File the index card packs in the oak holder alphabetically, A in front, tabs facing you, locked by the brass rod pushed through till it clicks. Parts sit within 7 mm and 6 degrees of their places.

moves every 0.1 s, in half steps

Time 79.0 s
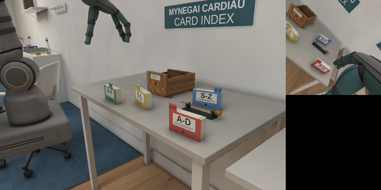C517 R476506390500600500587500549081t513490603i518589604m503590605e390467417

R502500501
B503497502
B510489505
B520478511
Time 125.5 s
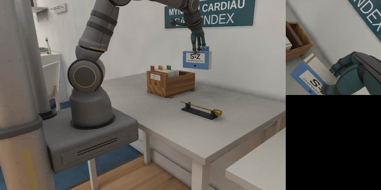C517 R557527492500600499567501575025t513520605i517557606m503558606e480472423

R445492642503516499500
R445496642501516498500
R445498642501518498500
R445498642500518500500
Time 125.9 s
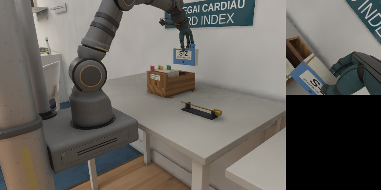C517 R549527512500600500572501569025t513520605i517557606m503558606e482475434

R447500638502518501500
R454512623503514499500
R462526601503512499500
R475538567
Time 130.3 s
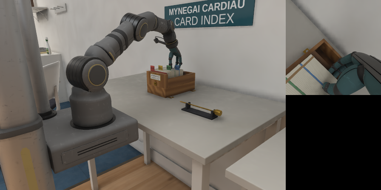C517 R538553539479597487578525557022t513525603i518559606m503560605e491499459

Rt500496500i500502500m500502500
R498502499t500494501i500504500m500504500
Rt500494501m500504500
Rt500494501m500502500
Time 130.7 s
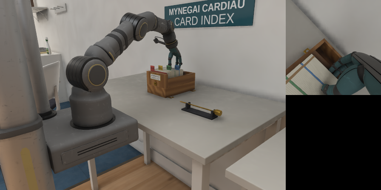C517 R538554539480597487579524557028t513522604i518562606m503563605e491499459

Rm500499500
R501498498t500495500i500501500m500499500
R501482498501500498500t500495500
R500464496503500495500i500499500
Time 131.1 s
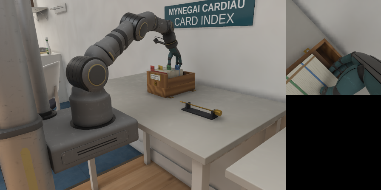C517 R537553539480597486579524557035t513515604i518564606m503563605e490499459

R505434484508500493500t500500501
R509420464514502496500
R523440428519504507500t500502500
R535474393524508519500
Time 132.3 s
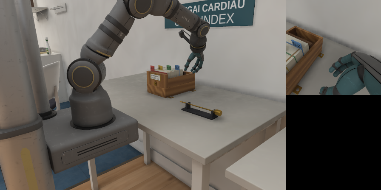C517 R552549492452584525578529555034t513516604i518563606m503563605e495481418

R549530352529512533500
R547530351529512533500
R546530353529512533500
R546530353529512533500
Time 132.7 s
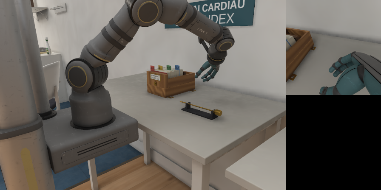C517 R559553470440569541576534555034t513516604i518563606m503563605e501487404

R544532352529512533500
R543532354529512533500
R543538354529512533500
R542544360529512533500
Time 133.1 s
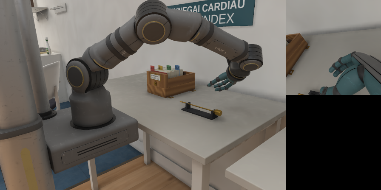C517 R566558448432550554573539556034t513516604i518563606m503563605e506499393

R536562378525510528500
R529576401519508523500
R518576434512504516500
R509564464
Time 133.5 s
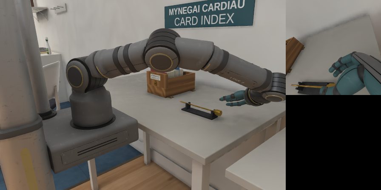C517 R570566432430534562571541557034t513516604i518563606m503563605e512516388

R504542486
hold
R500508500500500500500
hold
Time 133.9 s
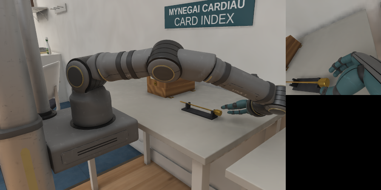C517 R571573429429531563570543558034t513516604i518563606m503563605e513521388

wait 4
R501500503
hold
hold
R494508510
R487516518
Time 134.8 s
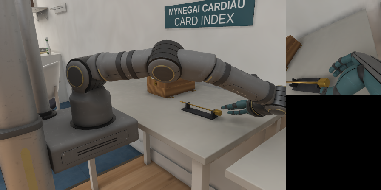C517 R571573429429531563570542558034t513516604i518563606m503563605e513521388

R480522526
R477526528
R477524528
R479522525
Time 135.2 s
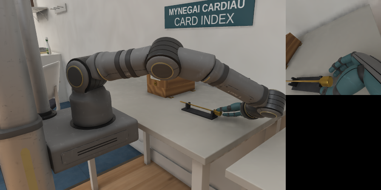C517 R568577433429531563570542558034t513516604i518563606m503563605e512519387

hold
R492508509
R498502503
Rt500502500i499496500m500497500
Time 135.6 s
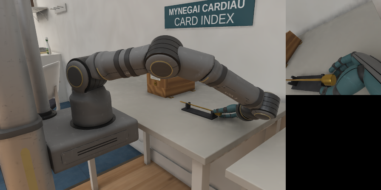C517 R566579435429531563570542558034t513516604i518563606m503563605e512518387

Rt500504500i499494500m500495500
Ri500494500m500495500
Rt500504500i500493500m500495500
Rt500504500i500493500m500494500
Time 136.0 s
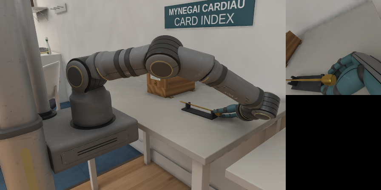C517 R566579435429531563570542558026t513519604i518557606m503558605e512518387

Ri500493500m500494500
Rt499504500i500493500m500494500
Rt499500500i500498499m500494500
Rm500494500
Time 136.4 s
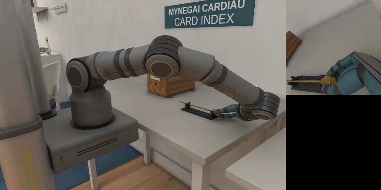C517 R566579435429531563570542558017t512521605i518551606m503551606e512518387

Rt500502500i500498499m500498500
Rt501508499i500493499m500499499
Rt501513497i500491498m500499498
Rt501512497m501498498
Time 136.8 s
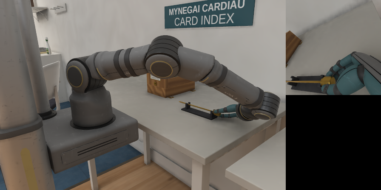C517 R566579435429531563570542558016t512521605i518549606m503550606e512518387

Rt501511497
hold
Rt501510498m500497499
hold
hold
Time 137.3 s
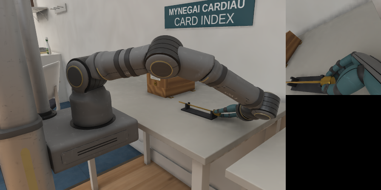C517 R566579435429531563570542558015t512522605i519549606m504550605e512518387

R500484500499502509500
R500468500498504515500
R500446500498508524500
R500434500496510530500
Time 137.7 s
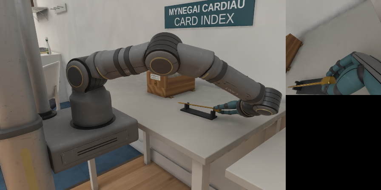C517 R566573435428526565568549555015t512522605i519549606m503550605e511517387

R496434491496518535500
R493442480496524535500
R485462466499534530500t502512497i498491497e463454465
R482480455501540526500t502513496i498490496m500496498
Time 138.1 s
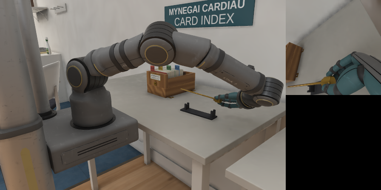C517 R565565432434515574565561545015t512522605i518549606m503550605e508510386

R479494448501546522500t502514496i499489496
R477502447502548520500
R476506446502548517500
R476508446502548517500t502509498i499492497m500498499
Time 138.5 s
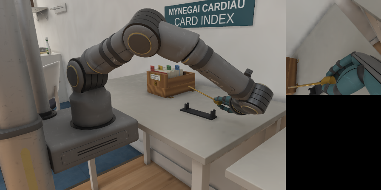C517 R562565425454508588568568529014t513522604i519549606m503550605e500503379

R476508446502548517500
R476508446502548517500t502510498
R476508446502548517500
R476508446502548517500
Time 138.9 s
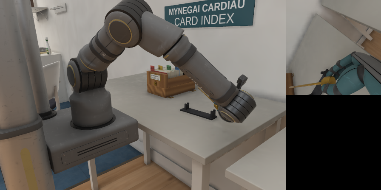C517 R559566417478504597567574512015t513522605i518549606m503550605e492497375

R476508446502548517500
R475508448502550517500
R475506448502550517500
R474506450502548517500
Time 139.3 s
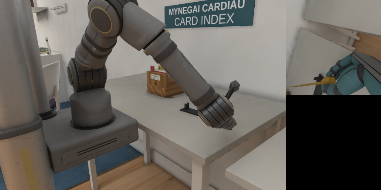C517 R556567408504502600560580496015t513522605i518549606m503550605e483491373

R475506448502548517500
R475506451503548515500
R475506451503548515500t501510497m501499500
R475506451502548517500e456472509
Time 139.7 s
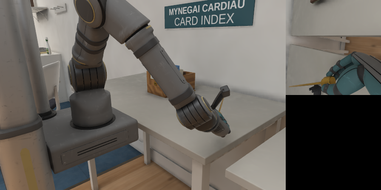C517 R553568400530503595551584482015t513522605i518549606m503550605e476486374

R475506451502548517500
R477506452502548517500
R476506454502548517500
R478506455502548517500
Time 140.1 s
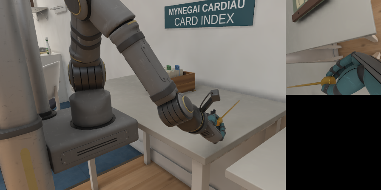C517 R550569392553506585536589471015t513522604i518549606m504550605e470482376

R481504461501540514500
R485504470501532510500
R490502481500520507500
hold
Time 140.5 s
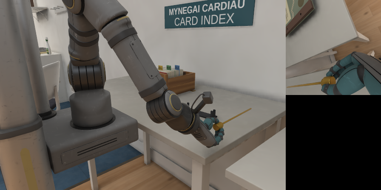C517 R548570387566509574526591467015t513522604i518549606m504550605e467479379

hold
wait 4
R503500502
hold
hold
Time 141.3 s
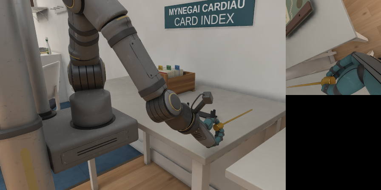C517 R549570387567509574525591466015t513522604i518549606m504550605e467478380

hold
hold
B500502500
B500507500
B499516500
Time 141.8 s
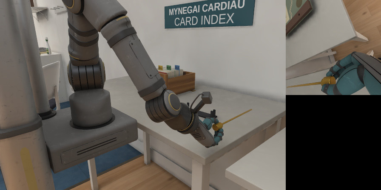C517 R548570388567509574525591466015t513522604i518549606m504550605e467478381

B499525500
B498534500
B498542500
B498549500
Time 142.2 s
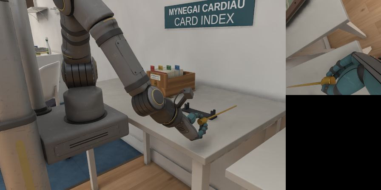C517 R538570399567509574525591466015t513522604i518549606m504550605e458478390

B498555501
B497561501
B497566500
B497570500
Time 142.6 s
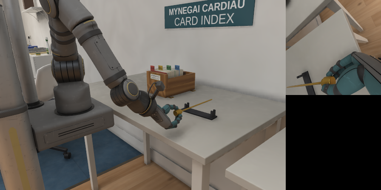C517 R522570419567509574525591466015t513522604i518549606m504550605e443478409

B497572500
B496574500
B496575500
B497575501
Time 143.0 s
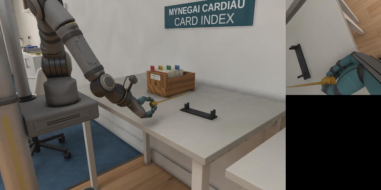C517 R502570443567509574525591466015t513522604i518549606m504550605e424478433

B497574501
B497571500
B497568500
B497563500
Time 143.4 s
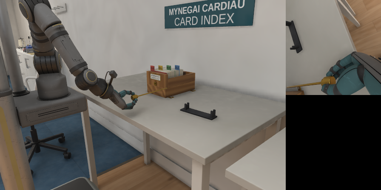C517 R484570465567509574525591466015t513522604i518549606m504550605e405478455

B497558500
B498551500
R503500499 B498544501
B498537501
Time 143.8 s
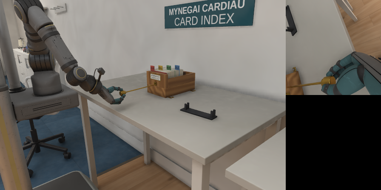C517 R472570480566509574525591466015t513522604i518549606m504550605e391478472

Rt502511498i499490497 B499529500
Rt502510498i499491497 B499521500
Rt502511498i499490497 B500511500
Rt502513497i499489496
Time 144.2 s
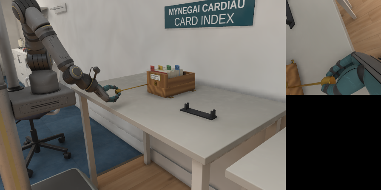C517 R466570487566509574525591466015t513522604i518549606m504550605e385478479

Rm500498500
hold
hold
hold
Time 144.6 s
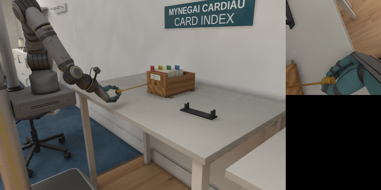C517 R467570486566509574525591466015t513522605i518549606m504550606e385478479

R511500509499500502500
R523502516
R531502523498502503500
R533504524498502503500
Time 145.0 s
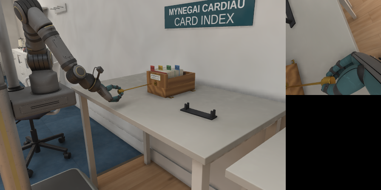C517 R470570489567510574524591466015t513522605i518549606m504550606e387479479

R522502518
hold
R507500504
hold
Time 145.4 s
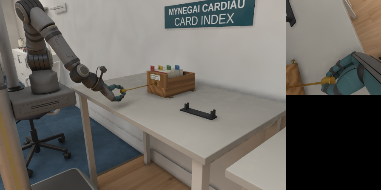C517 R472570490567511574523591465015t513522605i518549606m504550606e388479480

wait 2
R502500501
R503502502
R507502504
R509502508
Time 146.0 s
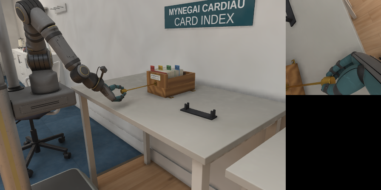C517 R473571490567511574523591465015t513522605i518549606m504550606e388479479

R515500511
R516500512
R513498510
hold
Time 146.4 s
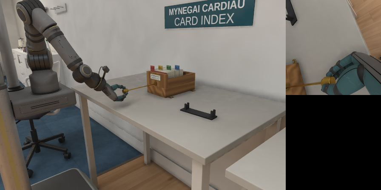C517 R474571492567511574523591465015t513522605i518549606m504550606e390480479

hold
hold
R502500501
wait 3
R513500510
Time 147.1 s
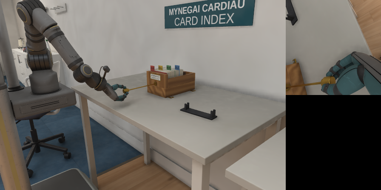C517 R475571492567511574523591465015t513522605i518549606m504550606e390480479

R524500519
R538498527
R545498533
R558498540
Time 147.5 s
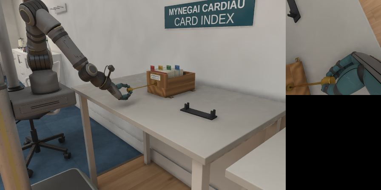C517 R480571496567511574523591465015t513522605i518549606m504550606e392481479

R568500551
R576500556
R579500560e548526498
R579500560e548528500
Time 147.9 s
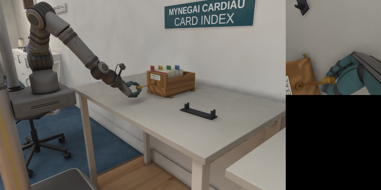C517 R492571504567511574523591465015t513522605i518549606m504550606e399484479

R577498559e550528506
R575498555e550526510
R569498549e548524516
R558498543e541520517
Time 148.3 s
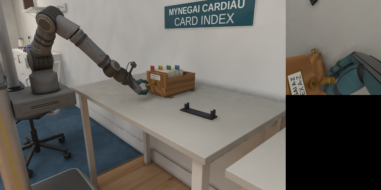C517 R503571513567511574523591465015t513522605i518549606m504550606e407488480

R547500534e534516517
R531498523e522510513
Re512504507
hold
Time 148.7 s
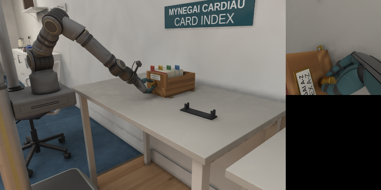C517 R508571516567511574523591465015t513522605i518549606m504550606e411490482

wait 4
R500500500
R498500499
hold
hold
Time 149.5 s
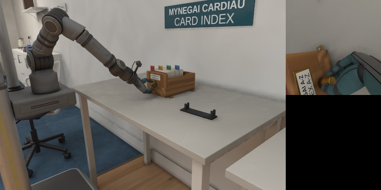C517 R508571516567511574523591465015t513522605i518549606m504550606e411490482

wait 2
Rt501506499i499494498m500499499
Rt500501500i500499500m500499500
Rt500499500i500501500m500501500
Rt500499500i500502500m500502500
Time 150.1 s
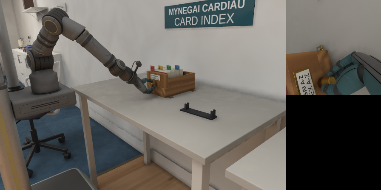C517 R508571516567511574523591465017t513521605i518550606m504550606e411490482

Rt500498500i500502500m500503500
Rt500497500i500503500m500503500
Rm500503500
Rt500499500i500503500m500503500
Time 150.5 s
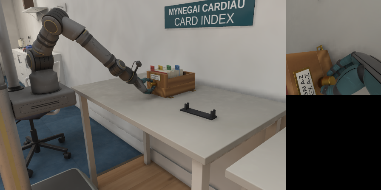C517 R508571516567511574523591465022t513519605i518552606m504553606e411490482

Rt500503499i500504499m500503499
Rt500504500
R496498500t500504500
R486494496
